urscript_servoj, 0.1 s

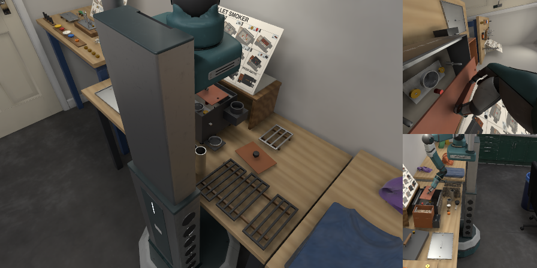R joints -48 83 128 -84 -56, 313 251 980, 66 -1 -75, 1 100 -1, 43, tips 18 7 125, 15 85 125, 6 45 63. Torso joints 983. Base. Camera -377 -481 1658, 49 51 -70, 73 -69 1
servoj([-0.8349, 1.4501, 2.2376, -1.4682, -0.9745])
rq_move(140)
set_thumb([0.018, 0.007, 0.125])
set_index([0.015, 0.085, 0.125])
set_middle([0.006, 0.045, 0.063])
set_torso([0.983])
set_base([0.000, 0.000, 0.0000])

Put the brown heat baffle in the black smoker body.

servoj([-0.8760, 1.5100, 2.1322, -1.4097, -0.9719])
rq_move(180)
set_thumb([0.016, 0.039, 0.120])
set_index([0.017, 0.054, 0.119])
set_base([0.000, 0.000, 0.0004])
